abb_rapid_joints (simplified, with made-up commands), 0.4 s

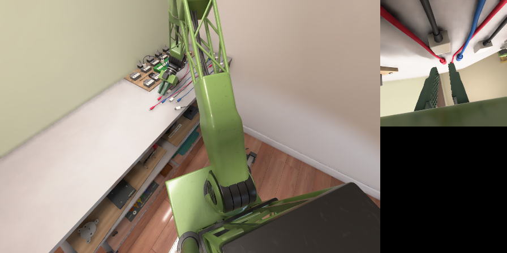R joints 3 45 110 41 73 20, 694 123 26, -49 66 -57, -80 -60 1, 21. Torso joints 543. Base. Head -20 55. Camera 8 171 632, 53 -19 -82, -34 -94 0
MoveAbsJ [2.7,44.5,110.4,41.4,72.7,20.3], v10, fine, tool0;
g_MoveTo 21.4;
Set_torso [542.5];
Set_base [0.0,0.0,0.0];
Set_head [-19.7,55.4];

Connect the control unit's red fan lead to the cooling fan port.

MoveAbsJ [1.4,45.0,112.8,43.5,70.0,18.0], v80, fine, tool0;
Set_head [-19.6,55.4];
